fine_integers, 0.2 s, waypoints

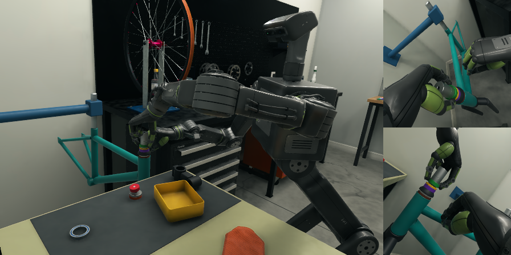R 526 -93 17, 62 36 -70, 61 33 72, 0, tips 14 42 124, 21 51 126, 4 50 125, -12 51 122, -28 53 109. L 526 -5 80, 1 0 -100, -82 57 -1, 30, tips 15 -24 124, 24 -69 125, 6 -69 124, -10 -40 63, -21 -40 56. Base. Camera 414 896 414, -6 -96 -28, -100 5 6
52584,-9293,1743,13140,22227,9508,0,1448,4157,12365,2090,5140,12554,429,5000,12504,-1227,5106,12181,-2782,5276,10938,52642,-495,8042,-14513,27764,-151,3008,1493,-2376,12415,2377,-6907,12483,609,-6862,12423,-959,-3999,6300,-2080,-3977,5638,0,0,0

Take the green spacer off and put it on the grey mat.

52584,-9327,1748,13143,22226,9514,0,1556,4445,12310,2041,4827,12446,435,4935,12472,-1227,5125,12180,-2758,5352,10938,52657,-538,9725,-14506,27757,-167,1454,1590,-3317,12235,2331,-6429,12419,610,-6541,12373,-960,-3995,6066,-2035,-4027,5510,-13,-11,-1
